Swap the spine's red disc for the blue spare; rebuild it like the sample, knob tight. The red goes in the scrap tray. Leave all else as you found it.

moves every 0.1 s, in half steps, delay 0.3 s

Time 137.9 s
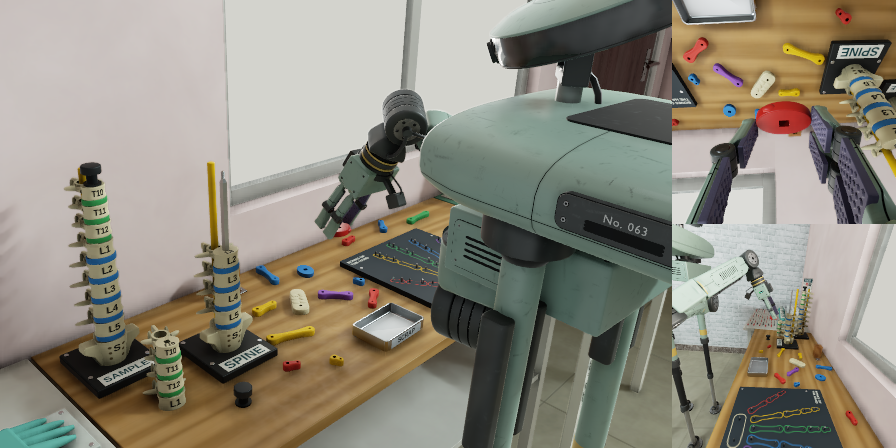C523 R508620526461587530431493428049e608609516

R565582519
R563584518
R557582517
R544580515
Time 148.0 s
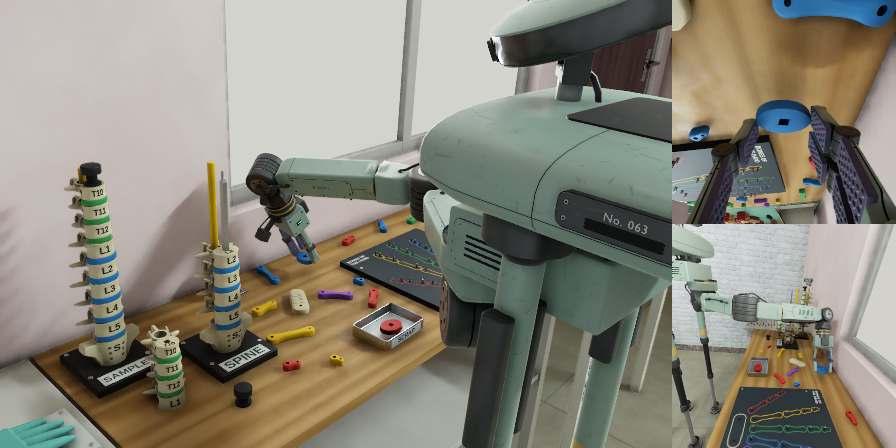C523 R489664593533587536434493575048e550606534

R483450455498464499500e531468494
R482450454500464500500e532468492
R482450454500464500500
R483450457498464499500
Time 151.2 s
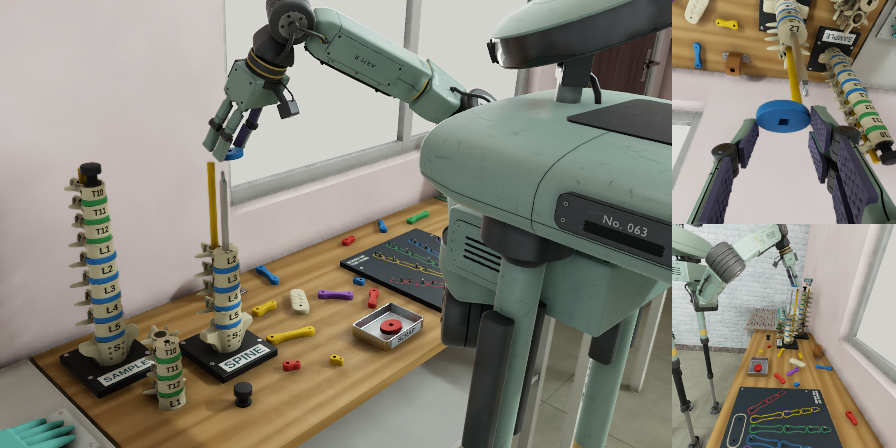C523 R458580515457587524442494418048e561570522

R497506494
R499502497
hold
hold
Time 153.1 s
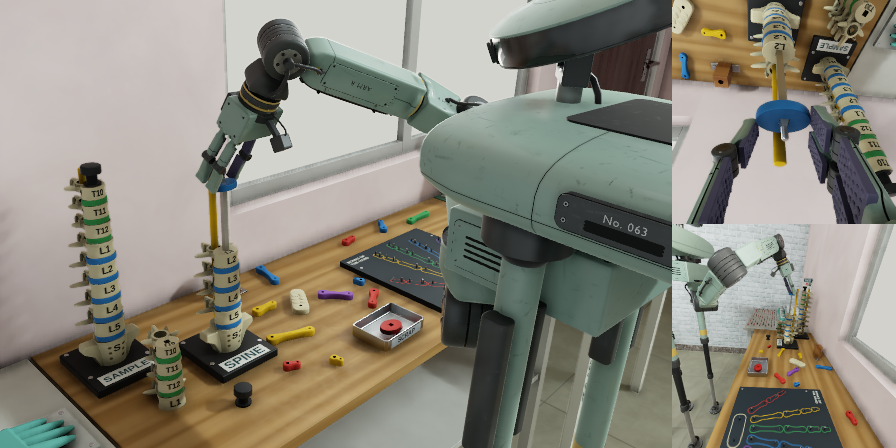C523 R457593510457587523443494418048e561574524

R500566500
R500562500
R500556500
R500546500
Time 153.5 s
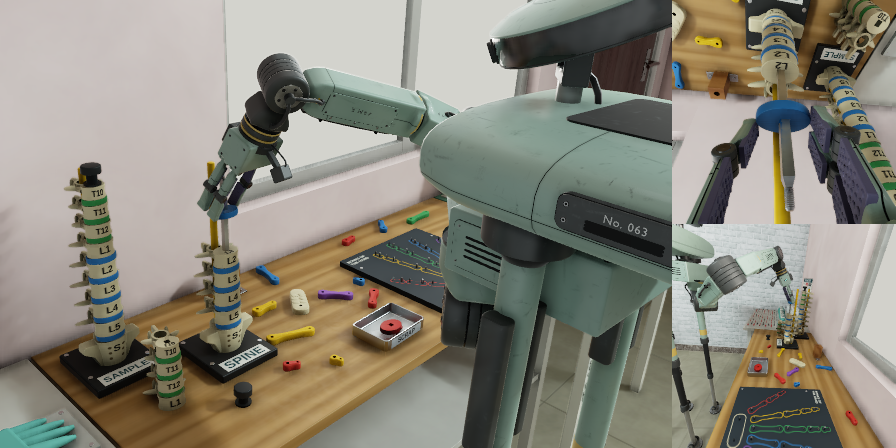C523 R457606510457587523443494418048e563580527

R500536500
R500520500
R500510500
hold
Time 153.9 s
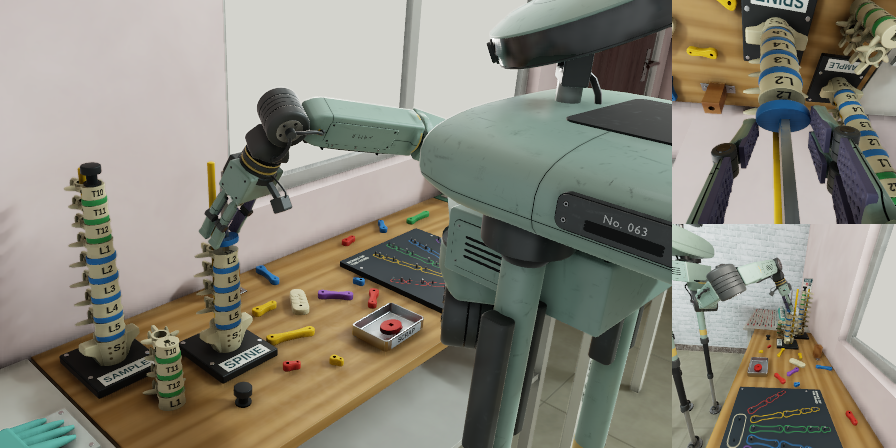C523 R457618510457587523443494418048e564585529

hold
R500500500500500500517
hold
hold
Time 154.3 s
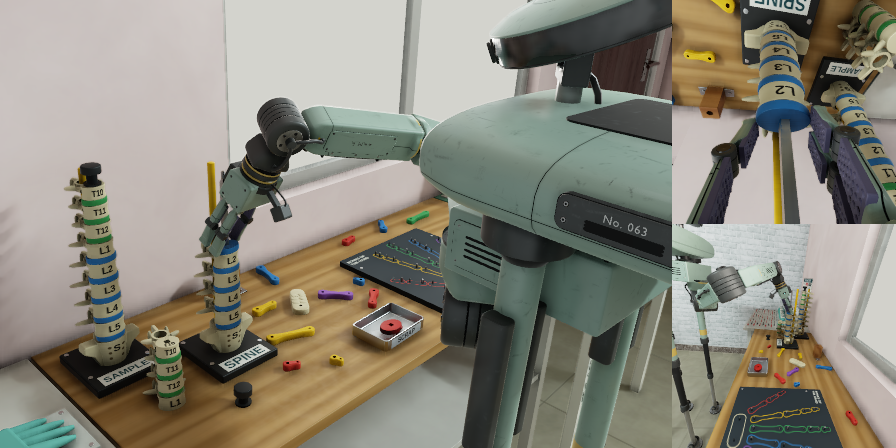C523 R457620510457587523443494418048e564587529

hold
hold
hold
R504500497
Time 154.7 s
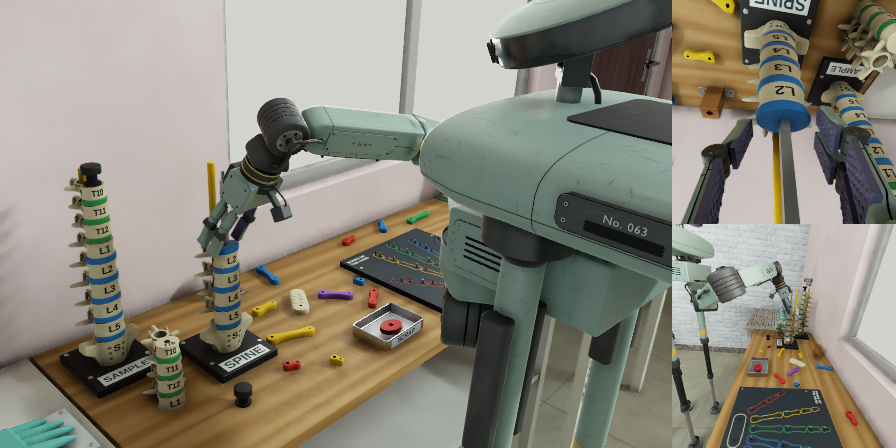C523 R457620510457587523443494418063e564587529

R510500490e504504502
R520498479e509502500
R531496467e515498497
R534500454502504501500
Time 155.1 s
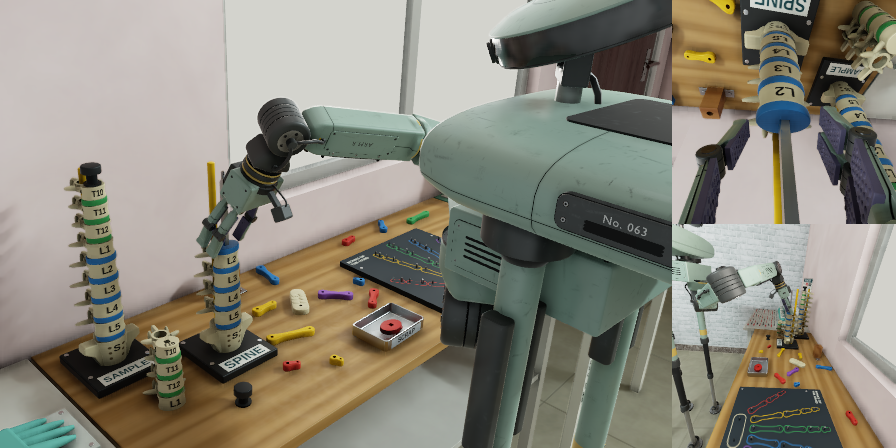C523 R457620510457587523443494418065e565587529

R529510443504508502500
R514526432508514502500
R498540428510518503500e434474496
R485550426511522506500e399484498
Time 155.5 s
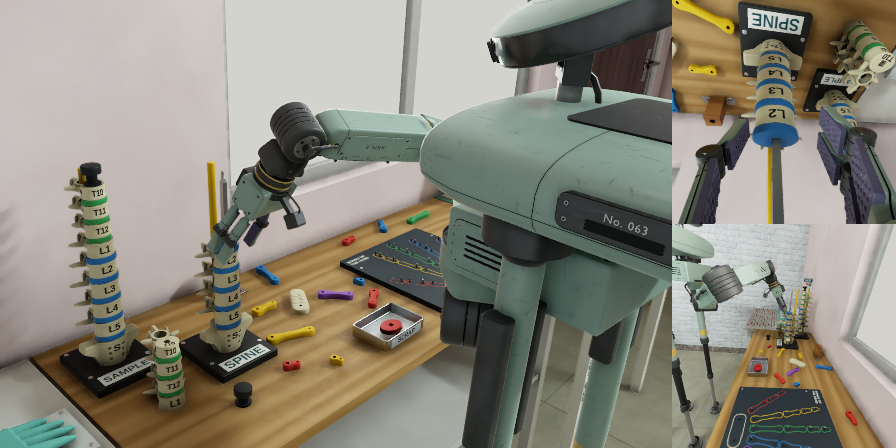C523 R463620502457587525441494420065e567586529

R479558425511526506500e369494495
R475560423511526506500e350496483
R474560422512524507500e344490464
R474562429511522506500
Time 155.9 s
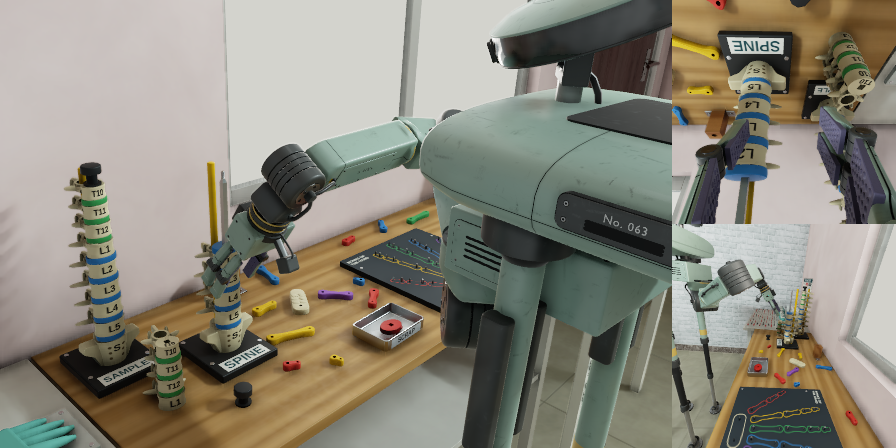C523 R463628489459584536432497427065e555581528

R473568436506518506500
R469574447503510504500
R467582455502506501500
R467582464
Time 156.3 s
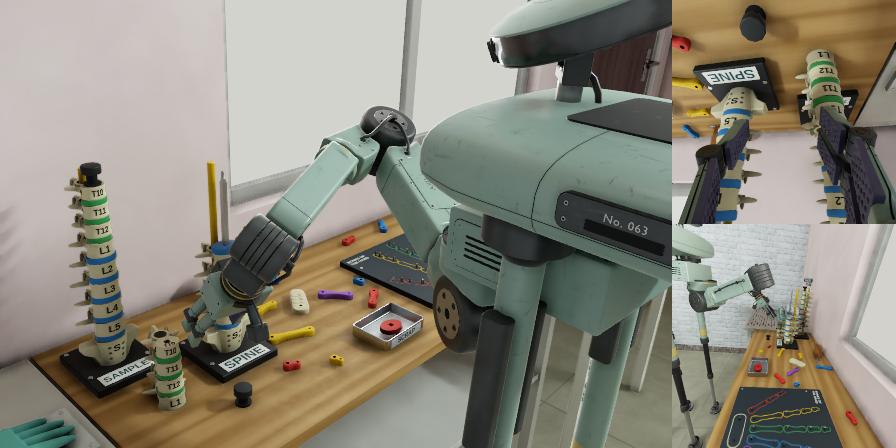C523 R457643471463578551419500442065e523578520

R471576473
R475568482e460528481
R481554492
R488536498
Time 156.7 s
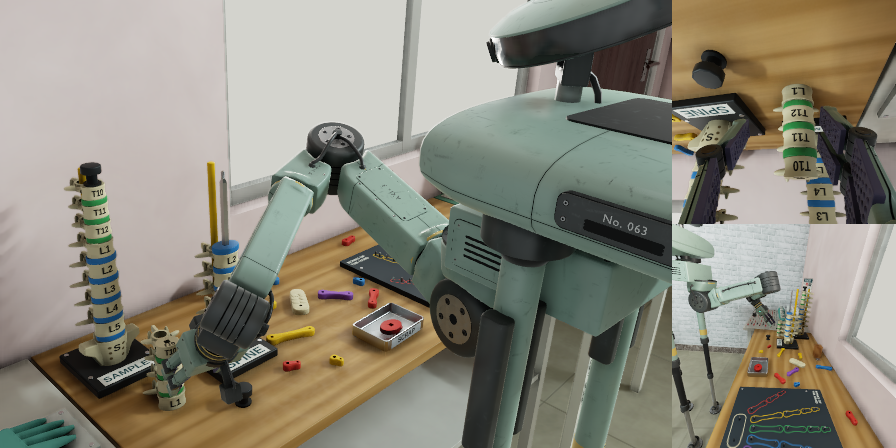C523 R450660463465576554416501445065e502584511

R495522502
R498510504
hold
hold
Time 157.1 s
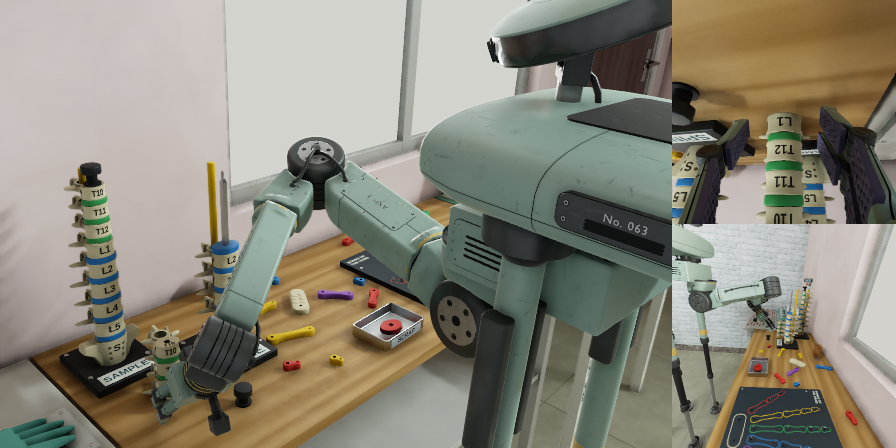C523 R446670461465577554416501445065e496589507

R500500500
hold
R498502504
R493504508
R488510518
R480514528
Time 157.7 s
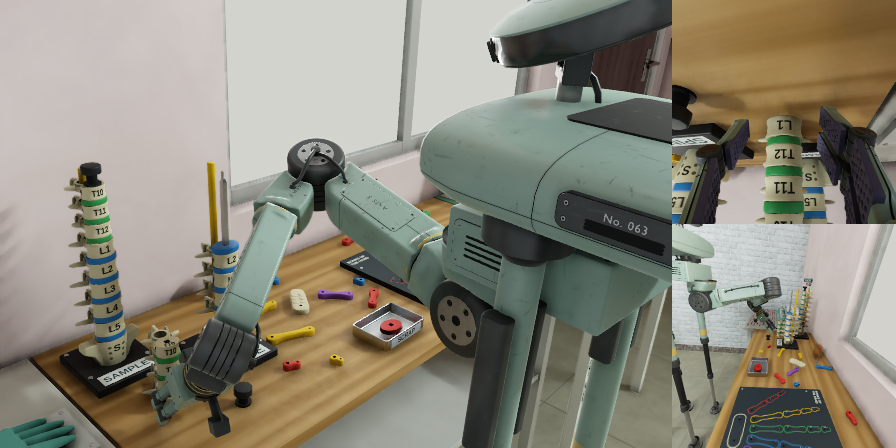C523 R446671462465577554417500445065e496590508

R478514533
R477510535
R479506530
R482502525
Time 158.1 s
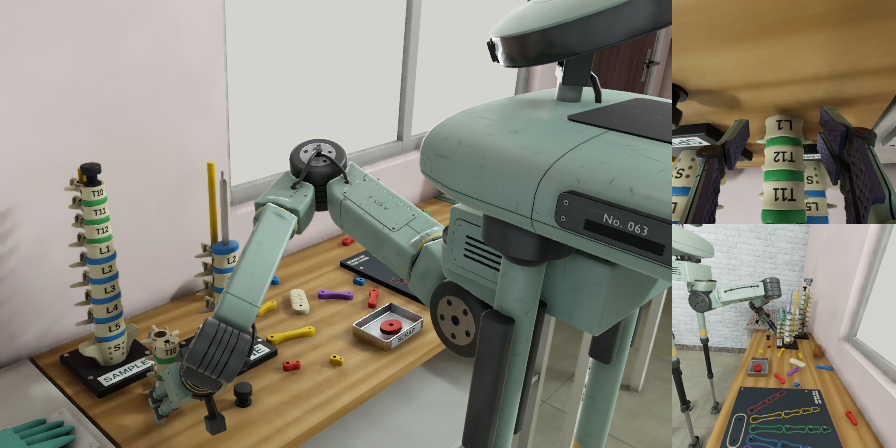C523 R444673465465577554417500445065e497590509

R489500517
R493500512
hold
hold
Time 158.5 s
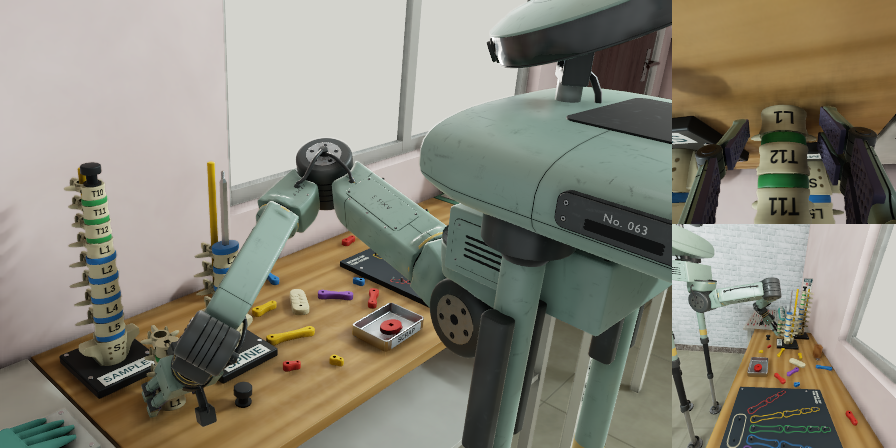C523 R439674472465577554417500445065e500591512

hold
R500500500500500500468
hold
hold
hold
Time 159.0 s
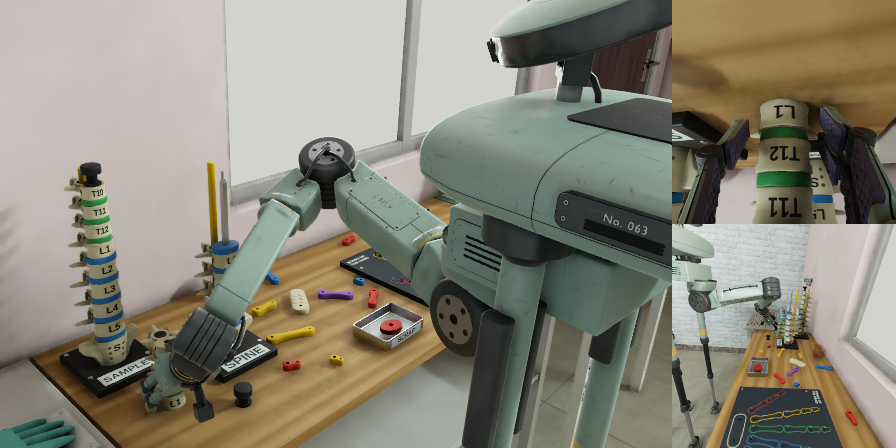C523 R438674473465577554417500445065e501590512

hold
hold
hold
hold
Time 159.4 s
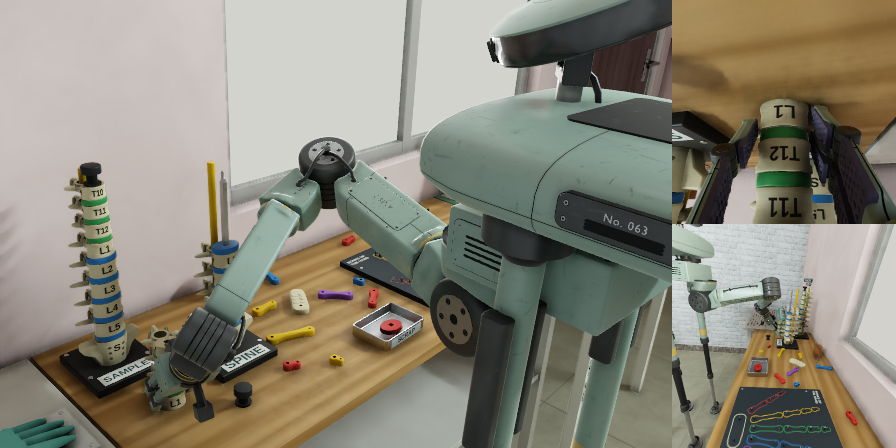C523 R438674473465577554417500445049e501590512

hold
hold
hold
hold
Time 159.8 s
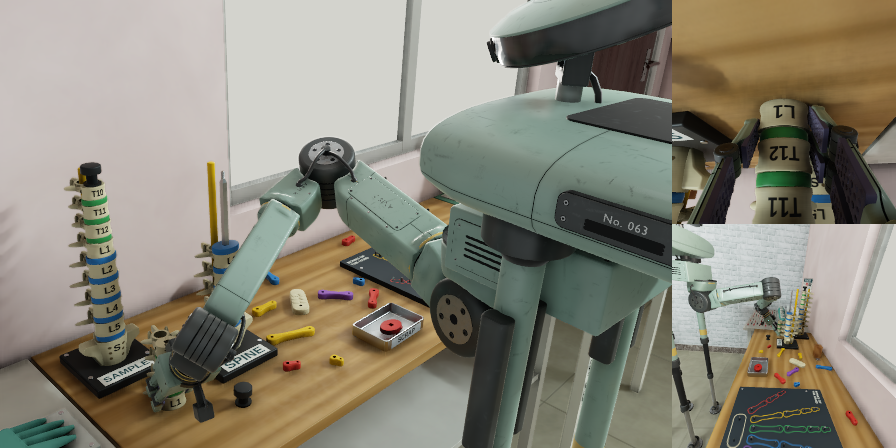C523 R438674473465577554417500445045e501590512

R500496500
R500488500
R500472500
R500458500
R502438501500498500500e523478508
R503422504e531492519
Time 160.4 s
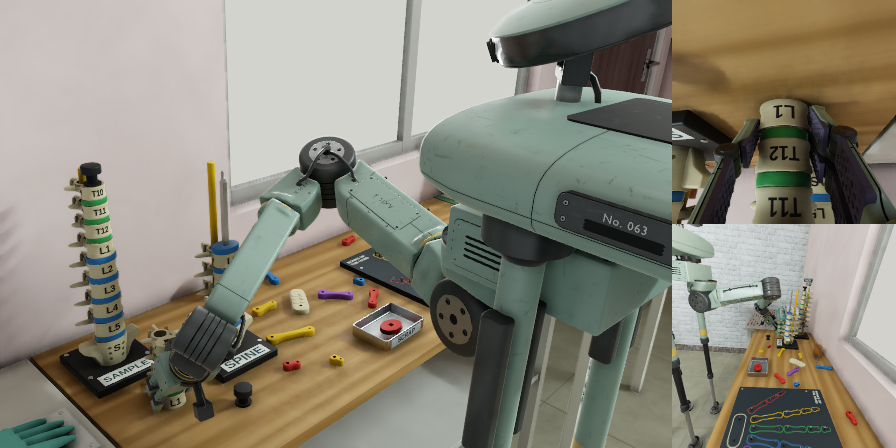C523 R438673473465577554417500445044e501590512

R502408508500496500500e539484521
R502400508502494501500e540462510
R504394509502492501500e545456509
R506394510502492501500e541486517
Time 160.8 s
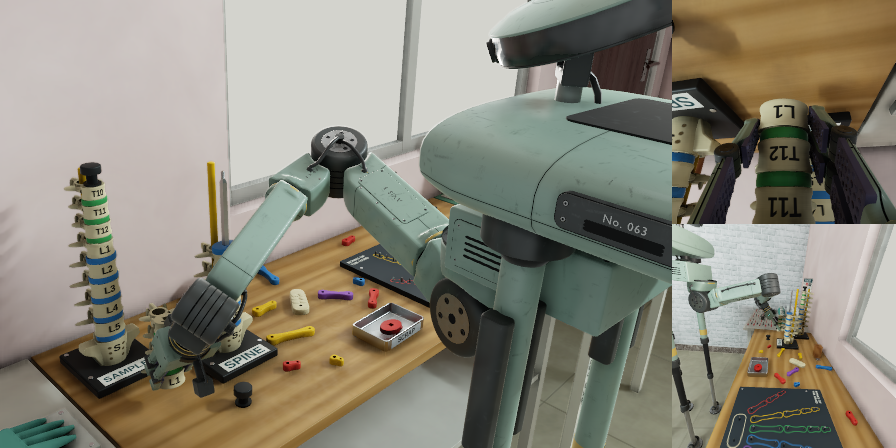C523 R439661474464577553417500444044e506586514

R506394514500492500500e538496518
R504396514500492500500
R505392512502492501500
R506396510502492501500
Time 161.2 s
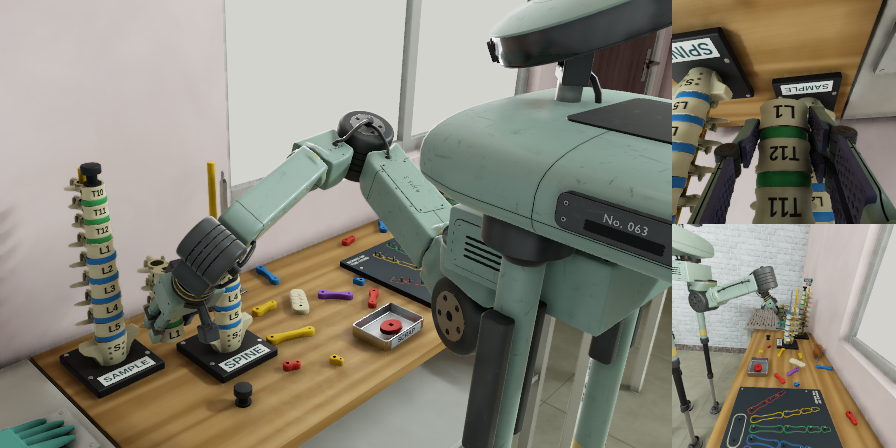C523 R440639475461577551421500439044e515580517

R507394513502492501500
R508396515500492500500e530476498
R508398518501494498500e526480498
R510400524501496498500e525478495
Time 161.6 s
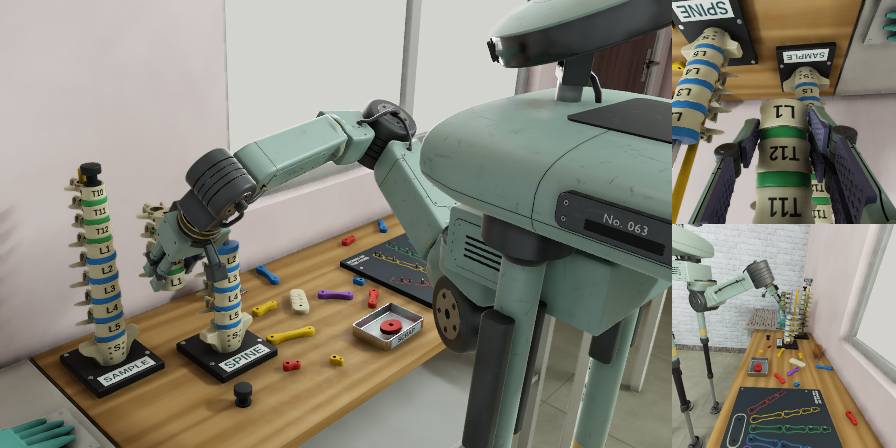C523 R441617478458577548424500434044e523574519

R514404525502496501500
R517414532502496501500
R519430540502496501500
R522448548
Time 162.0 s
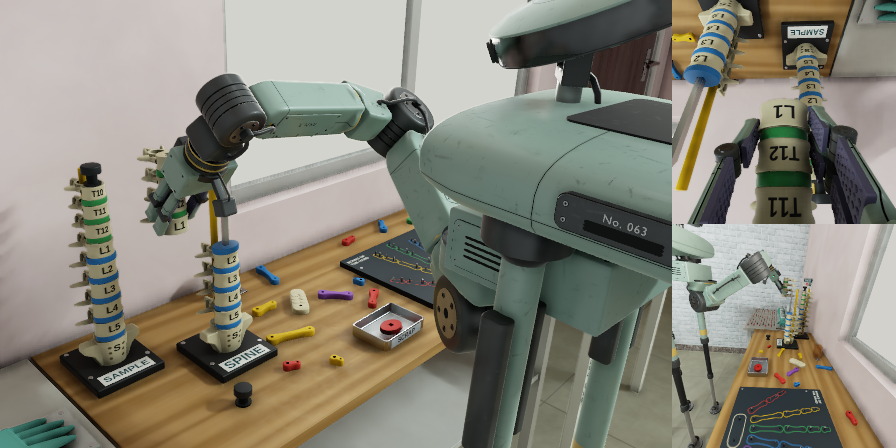C523 R443595482456577546428500431044e530569518

R527468555
R531482560e554510518
R531494560e554514518
R529502556
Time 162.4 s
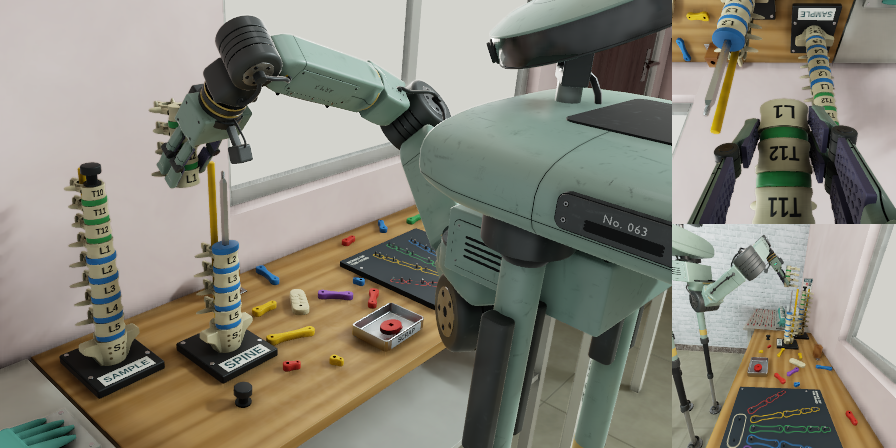C523 R447580490455577545430500429044e537567519

R525508550
R520508538
R514508525
R509508516
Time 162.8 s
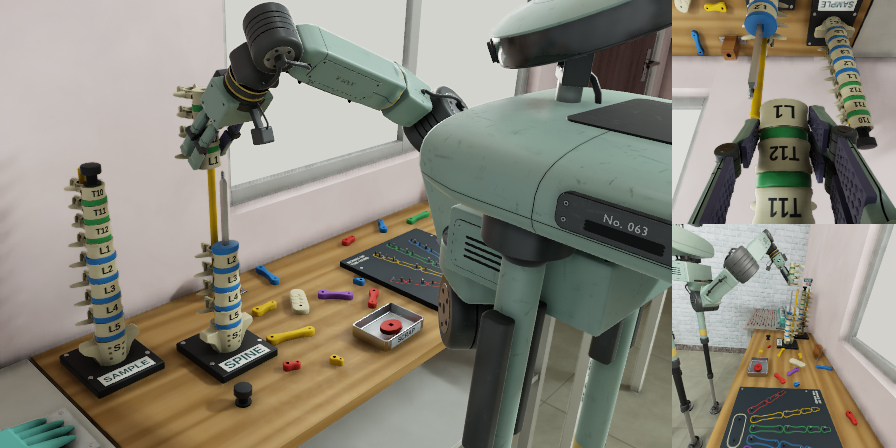C523 R454578502454577545430500429044e547570522

R506506510
R503504506
hold
hold
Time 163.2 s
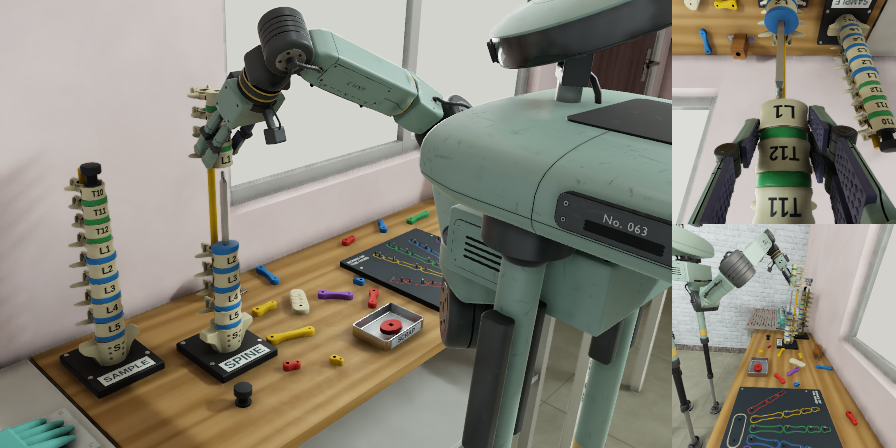C523 R457580509454577545430500429044e552574525

hold
R500502500
R500504500
R500510500
R500514500
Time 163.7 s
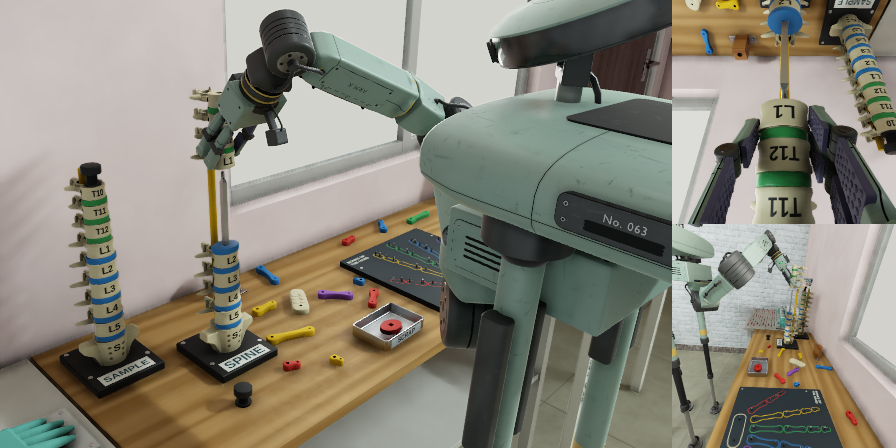C523 R457581509455577545430500429044e553575525

R502518501
R502520501
R501522498
R501524498
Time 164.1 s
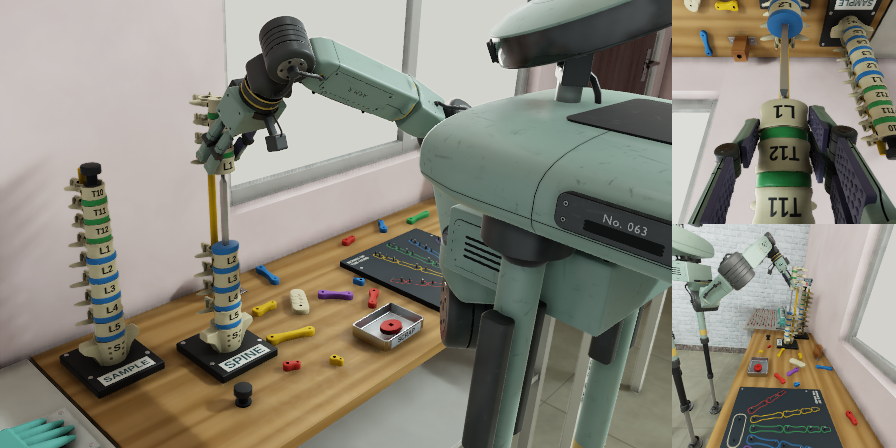C523 R457583510454577545430500429044e553576525

R500528500
R500530500
R500534500
R500538500
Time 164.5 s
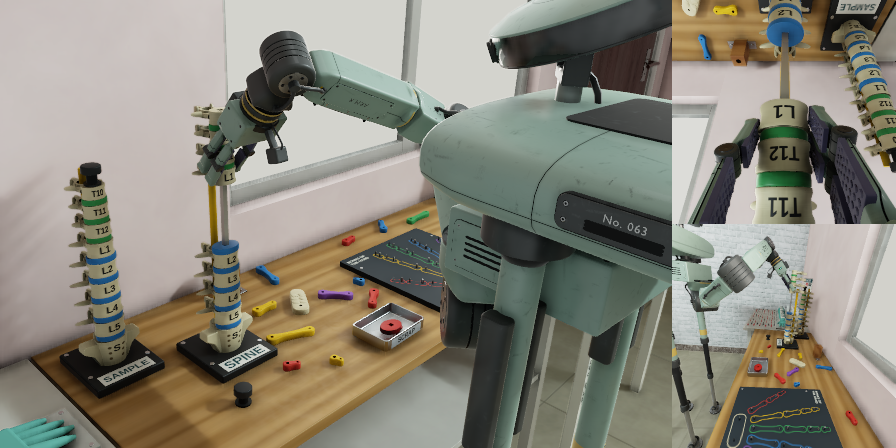C523 R457589509455577545430500429044e554578526

R500542500e503526511
R500540500
R500542500
R500540500
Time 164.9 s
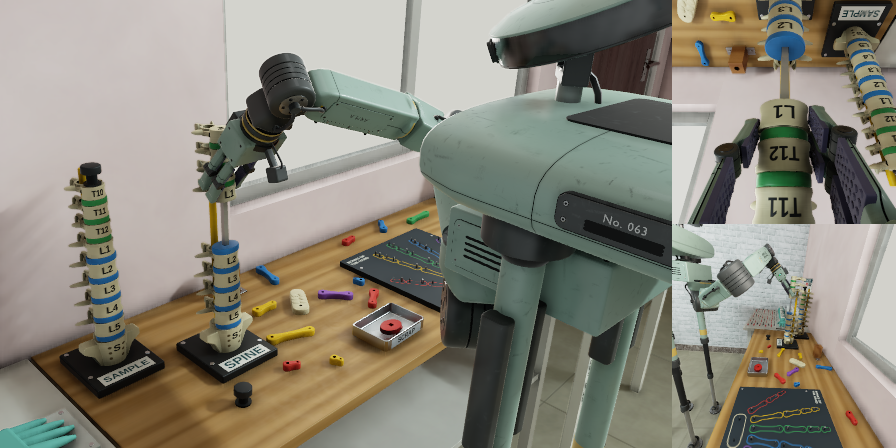C523 R457595510455577545430500429044e556581528

R500542500
R500540500
R500540500
R500538500
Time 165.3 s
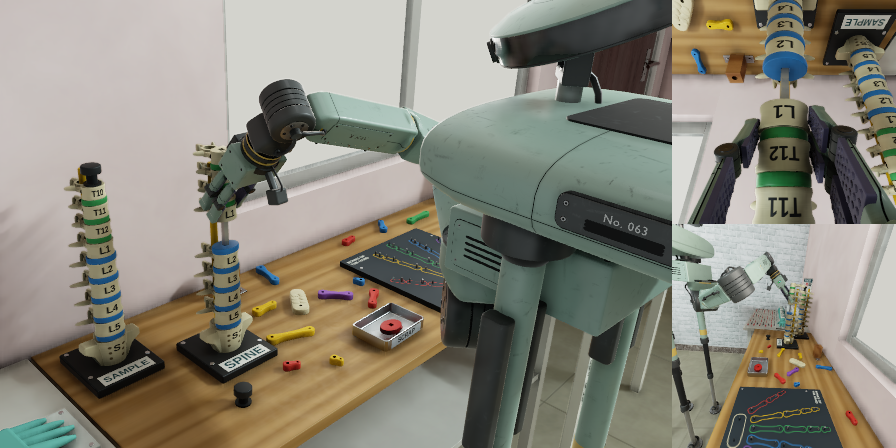C523 R457605510455577545430500429044e556586529

R500532500
R500524500
R500516500
R500508500
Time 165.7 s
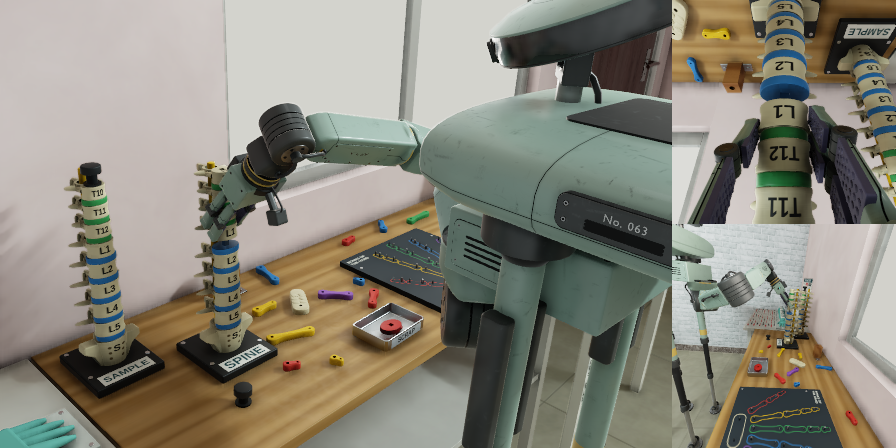C523 R457614510455577545430500429044e557590531

hold
hold
hold
R500500500500500500519
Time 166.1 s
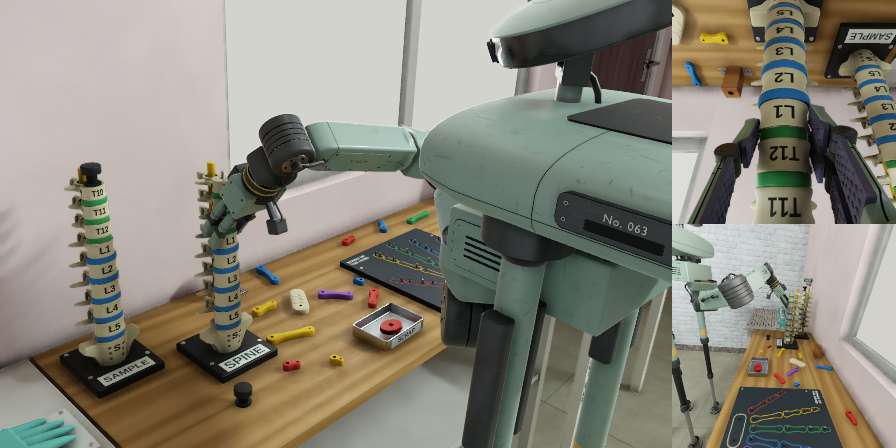C523 R457617510455577545430500429044e558591531

hold
hold
hold
hold
hold
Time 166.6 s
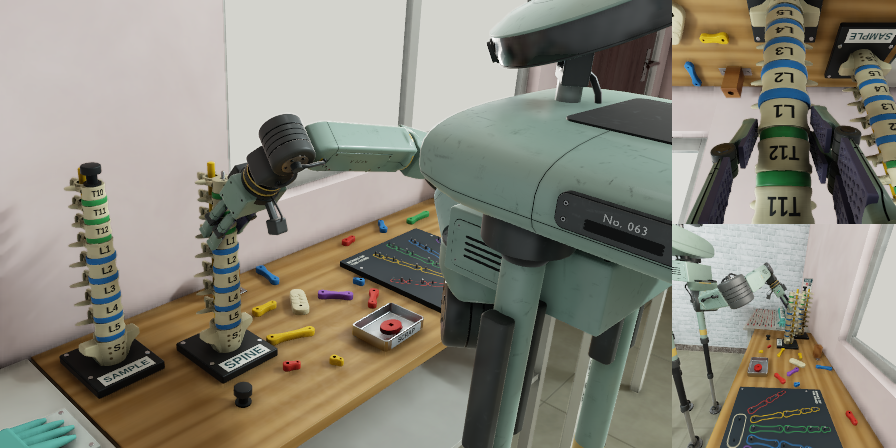C523 R457617510454577545430500429052e558591531

R504500497
R512500491e504506502
R523498478500498500500
R532498465
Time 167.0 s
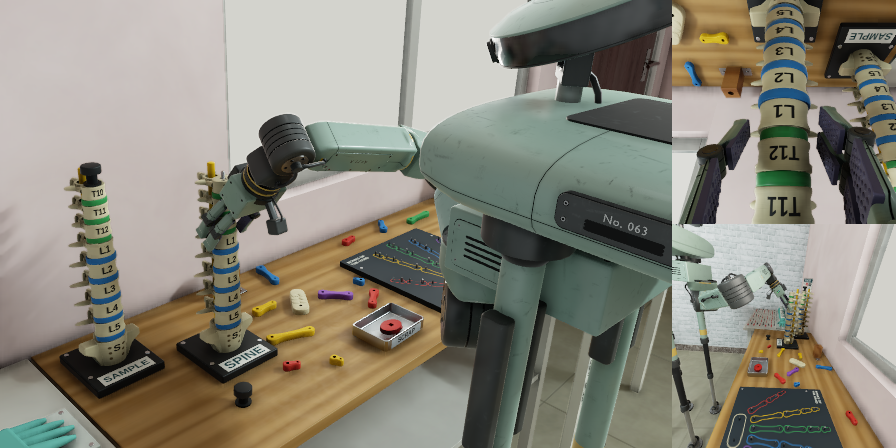C523 R457617509455577545430500429064e558591531

R536504458497496496479
R535514455496492491500
R527528458492488485500e510480494
R516542458491482479500e505480496
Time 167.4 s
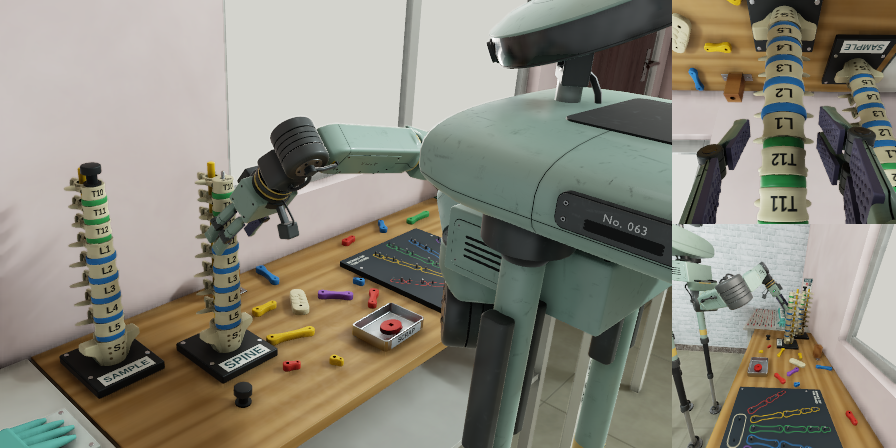C523 R463617504454577545431500428064e559591531

R506550463488480475500
R501554464486478475500
R499554468486476475500
R500554466486476475500
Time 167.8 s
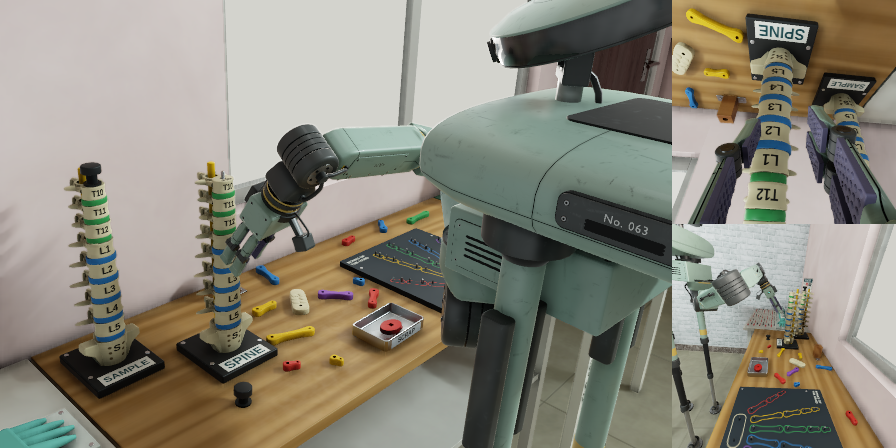C523 R468623495459584536439504421043e561588530

R500554466486476475500
R500554466486476475500
R499554468486476475500
R499554468486478475500
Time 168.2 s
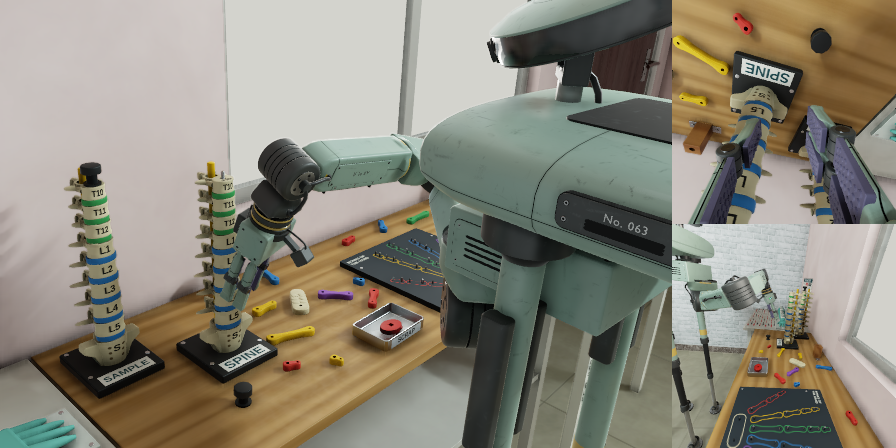C523 R468633489469592523452506412043e555593531

R499554468488478475500
R501554469487478477500
R502556476490482481500
R501558482494488486500
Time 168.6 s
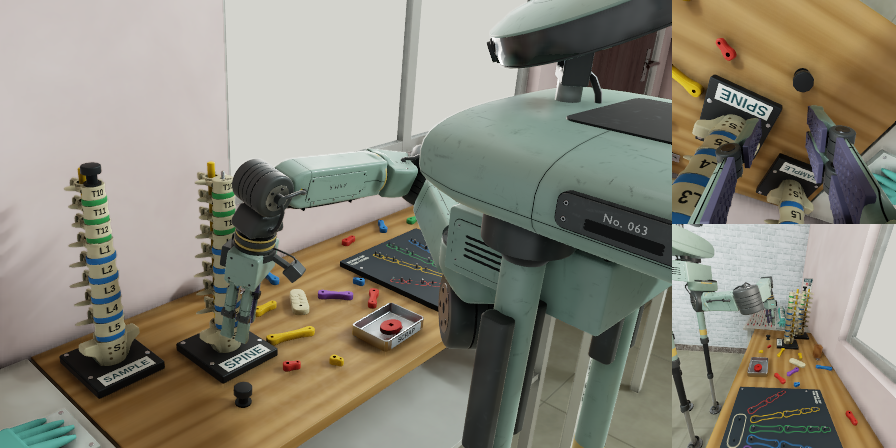C523 R467645482485598509469504405043e546598532

R499558488496492491500
R499554493
R501544498
R502530501
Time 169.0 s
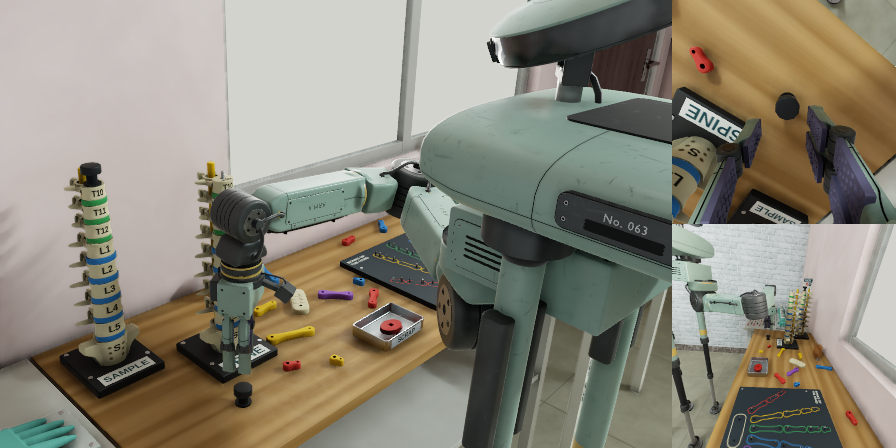C523 R467658476499600501483501402043e538604532

R499516502
hold
R500500500
hold
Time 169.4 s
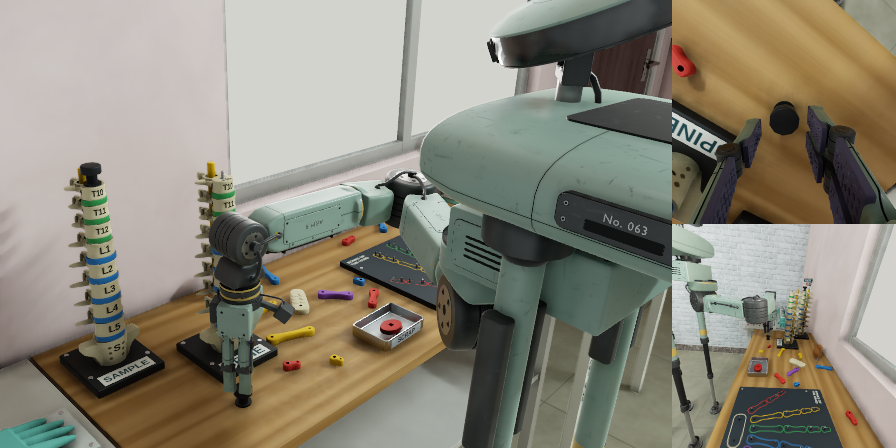C523 R468667476500600500483500401043e538609532

hold
R500504500
R500512500
R500518500
R500522500
R501518498
